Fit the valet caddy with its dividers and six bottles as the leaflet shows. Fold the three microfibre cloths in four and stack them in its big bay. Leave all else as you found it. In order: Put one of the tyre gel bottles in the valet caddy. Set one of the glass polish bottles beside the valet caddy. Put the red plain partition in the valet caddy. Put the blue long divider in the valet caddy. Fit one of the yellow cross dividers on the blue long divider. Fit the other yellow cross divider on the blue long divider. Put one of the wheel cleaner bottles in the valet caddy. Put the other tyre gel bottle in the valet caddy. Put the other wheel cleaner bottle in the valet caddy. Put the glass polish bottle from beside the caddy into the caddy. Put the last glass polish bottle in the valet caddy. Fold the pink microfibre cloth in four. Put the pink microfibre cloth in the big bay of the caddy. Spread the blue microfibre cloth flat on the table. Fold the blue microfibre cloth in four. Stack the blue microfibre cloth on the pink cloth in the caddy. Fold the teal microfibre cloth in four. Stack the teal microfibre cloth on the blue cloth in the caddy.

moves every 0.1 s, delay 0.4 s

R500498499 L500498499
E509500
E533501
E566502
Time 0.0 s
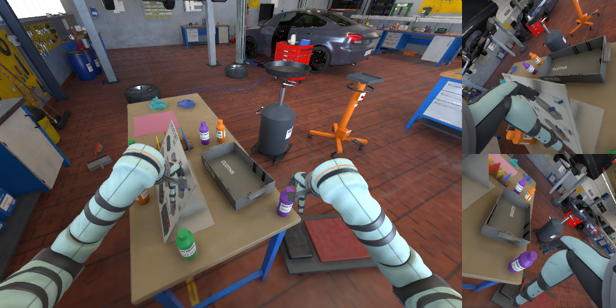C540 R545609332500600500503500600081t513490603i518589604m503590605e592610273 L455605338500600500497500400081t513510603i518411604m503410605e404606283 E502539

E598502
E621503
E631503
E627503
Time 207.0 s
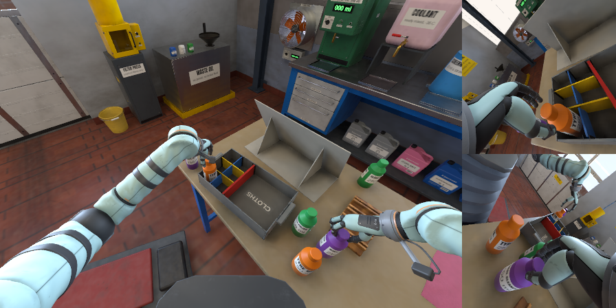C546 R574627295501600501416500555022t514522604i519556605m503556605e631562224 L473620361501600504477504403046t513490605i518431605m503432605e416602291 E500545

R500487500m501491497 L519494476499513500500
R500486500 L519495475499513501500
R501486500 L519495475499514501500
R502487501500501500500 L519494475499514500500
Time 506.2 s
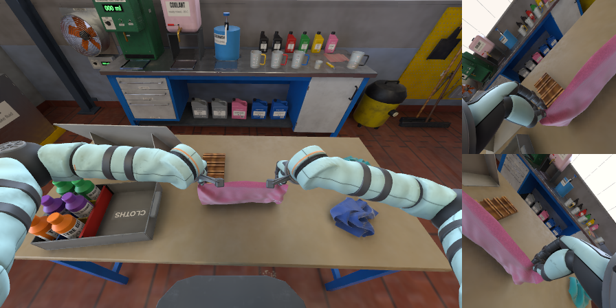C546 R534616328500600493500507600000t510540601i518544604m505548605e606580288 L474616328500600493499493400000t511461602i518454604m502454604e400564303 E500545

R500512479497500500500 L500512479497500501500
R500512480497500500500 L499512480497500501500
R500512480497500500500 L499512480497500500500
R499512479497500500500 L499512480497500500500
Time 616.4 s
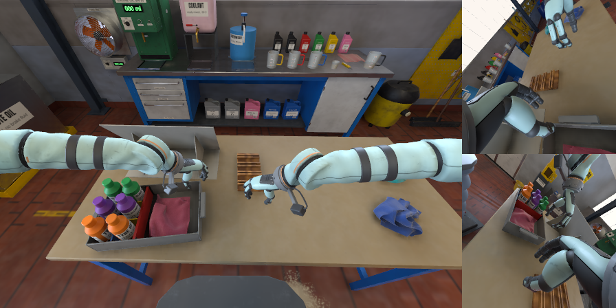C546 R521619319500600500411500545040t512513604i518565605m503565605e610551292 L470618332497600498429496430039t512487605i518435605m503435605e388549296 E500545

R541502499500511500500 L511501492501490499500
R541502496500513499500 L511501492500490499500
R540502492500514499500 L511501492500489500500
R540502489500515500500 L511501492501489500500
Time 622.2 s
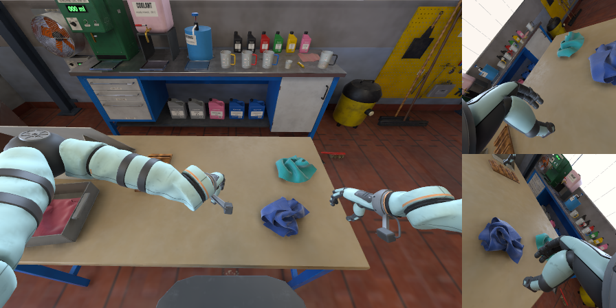C546 R578623312500600500458500591040t512513604i518565605m503565605e629536247 L486621323500600500474500403039t512487605i518435605m503435605e407561308 E500545

R495507507500516500500t501506500i500496500
R494507507501516500500t500502500i500498500m500498500
R495507507501516499500t500505500i500496500m500498500
R495507507500517499500t501510498i500493499m500495499
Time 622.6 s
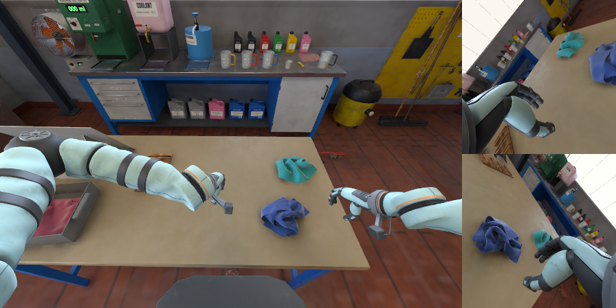C546 R577625313500600500468500595039t512514604i518564605m503565605e629539250 L486621323500600500474500403039t512487605i518435605m503435605e407561308 E500545

R495507507500517500500t500501500i500499500m500499500
R495508507501516500500
R495508507501516500500m500500501
R494508507500516500500m500499500
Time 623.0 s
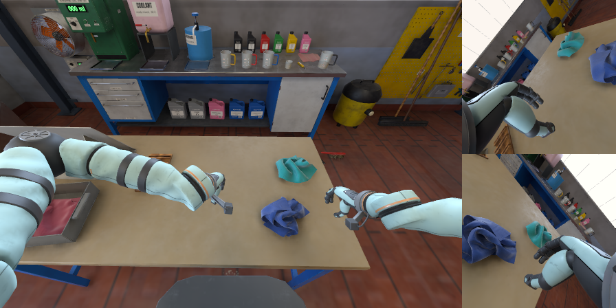C546 R576630317500600500495500600031t513518604i518560605m503562605e629549258 L486621323500600500474500403039t512487605i518435605m503435605e407561308 E500545

R494508506500516500500
R494508506500516499500t500501500i500499500e490519519
R494509506500517499500t500501500e489518520
R493509506500517500500
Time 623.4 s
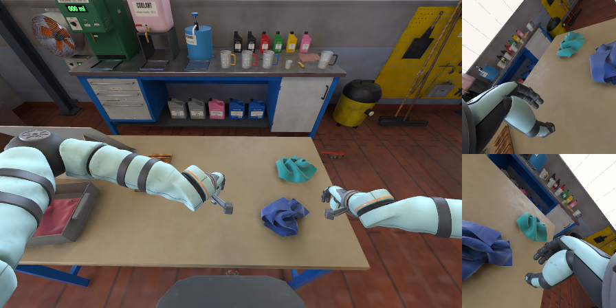C546 R574634321499600500521500598029t513519604i518560605m503561605e626558265 L486621323500600500474500403039t512487605i518435605m503435605e407561308 E500545

R493509506500516500500
R493509506500516499500
R493510505500516499500t500499500i500501500
R493513505501516500500
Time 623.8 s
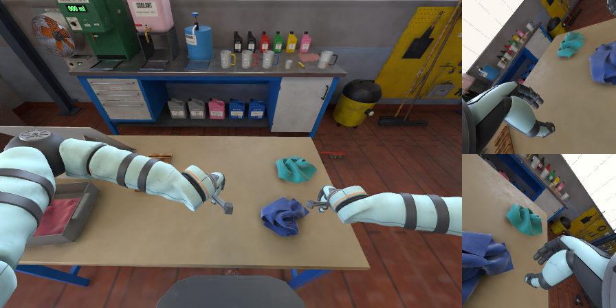C546 R572638324500600500542500591028t513519604i518559605m503560605e623564271 L486621323500600500474500403039t512487605i518435605m503435605e407561308 E500545

R493519504501516500500
R493523503500514500500
R494524500500509500500
R495522498
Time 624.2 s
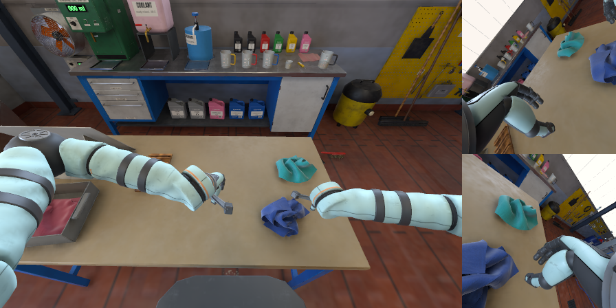C546 R569644327500600500566500575028t513519604i518559605m503560605e615575279 L486621323500600500474500403039t512487605i518435605m503435605e407561307 E500545

R497518498500501500500
R498512498500501500500
R499505499
hold
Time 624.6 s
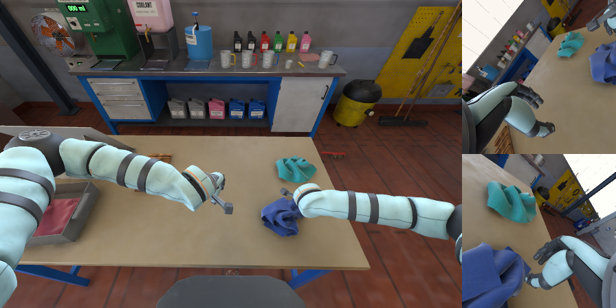C546 R566655328500600500578500563029t513519604i518560605m503560605e609584281 L486621323500600500474500403039t512487605i518435605m503435605e407561307 E500545

hold
hold
hold
hold
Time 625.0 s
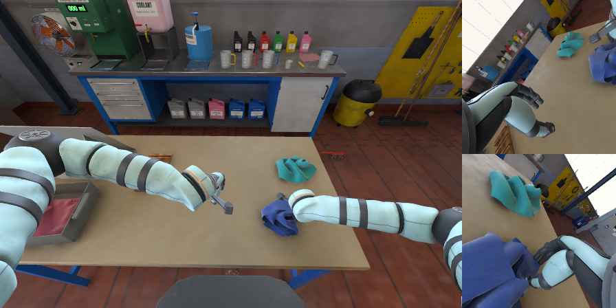C546 R566660328500600500579500562029t513519604i518560605m503560605e608586281 L486621323500600500474500403039t512487605i518435605m503435605e407561307 E500545

R500498499
hold
R500499499
hold
hold
R498499498
R496500497e497500503
R497500497501500500500
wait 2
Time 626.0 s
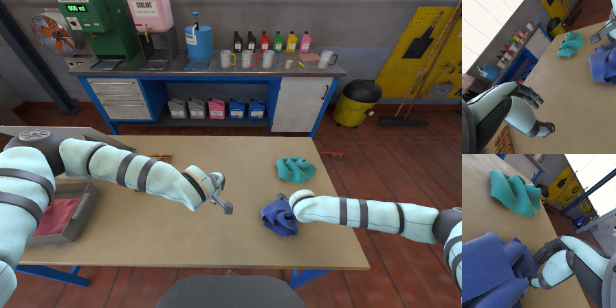C546 R566660328500600500579500562029t513519604i518560605m503560605e608587281 L486621323500600500474500403039t512487605i518435605m503435605e407561307 E500545

hold
R500499499
R500500499
R499500499
R499500499
R499500499
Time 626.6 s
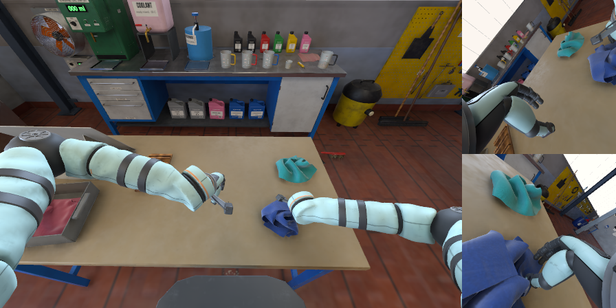C546 R565660327500600501579500562029t513519604i518560605m503560605e607587282 L486621323500600500474500403039t512487605i518435605m503435605e407561307 E500545

R499501499
hold
Rt500502500i500497500m500498500
R500501499t501507499i500495499
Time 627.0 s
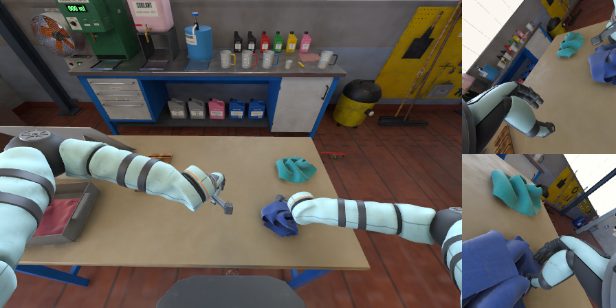C546 R565661327500600501579500562029t513519604i518560605m503560605e607587281 L486621323500600500474500403039t512487605i518435605m503435605e407561307 E500545

Rt502521494i499486496m500493498
Rt504533486i499479492m501489496
Rt504530486i499481492m501489496
Rt502518491i500487495m500492498
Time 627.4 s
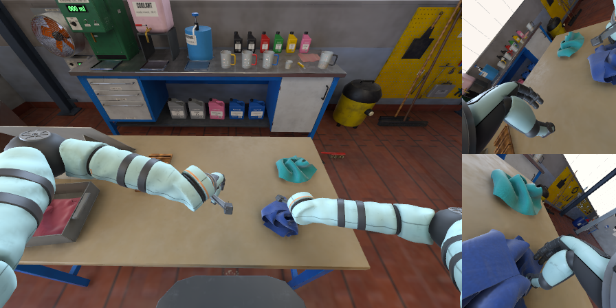C546 R565661328500600501579500562027t512519604i518559605m503559605e607587282 L486621323500600500474500403039t512487605i518435605m503435605e407561308 E500545

R500499499t502514494i500489497m500497500
R500500499t501509497i500491498m500499501
Rt500504499i499494499m500500501
Rt499501500i499496499m500501501
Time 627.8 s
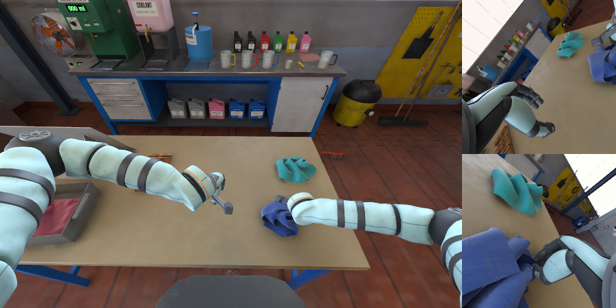C546 R565662327500600501579500562000t514538600i517549602m504548602e607587281 L486621323500600500474500403039t512487605i518435605m503435605e407561307 E500545

Rt499500501i500497500m500501502
Rt499498501i500499500m500501501
Rt499492503i500505502m500502502
Rt500499501i500501501m500501501
Rt500505499i500498500m500499500
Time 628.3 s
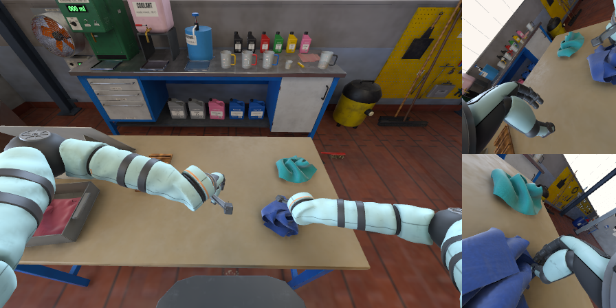C546 R565662328500600501579500562000t514536601i517548604m504548603e607587282 L486621323500600500474500403039t512487605i518435605m503435605e407561308 E500545

Rt501508498i500496499
Rt501509497i500495498m500498499
Rt502516493i499490496m500495498
Rt503522489i499486494m500493497
Rt504528483i499481491m500491496
Rt504529482i499480490m500491496
Rt504529481
Rt504530481i499479489
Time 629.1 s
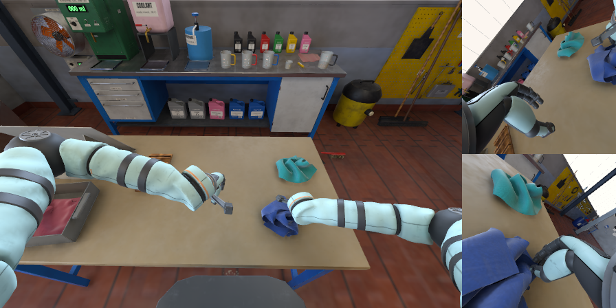C546 R565662328500600501579500562000t513536603i518547604m504547604e607587282 L486621323500600500474500403039t512487605i518435605m503435605e407561308 E500545

hold
R499501499m501494497
Rt504530481
Ri499478489m502493497
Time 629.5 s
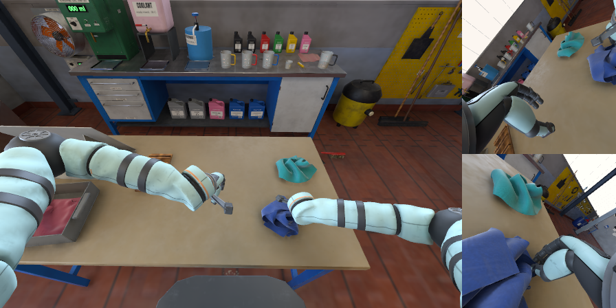C546 R565662328500600501579500562000t514537602i518547604m503543602e607587282 L486621323500600500474500403039t512487605i518435605m503435605e407561308 E500545

hold
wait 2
Rm499492496
R500497499
R500493499
